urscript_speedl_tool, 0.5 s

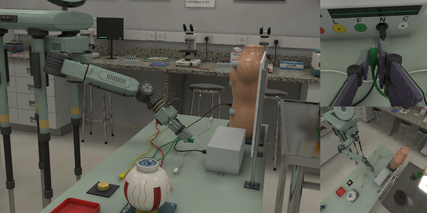R 121 453 1302, 71 64 -28, -37 0 -93, 12. Base. Camera 1294, 1 25 97, 100 -3 0

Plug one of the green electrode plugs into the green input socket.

speedl(in_tool([0.006, -0.040, 0.084, 0.07, 0.01, -0.05]), a=5)
rq_move(255)
set_base([0.000, 0.000, 0.000])
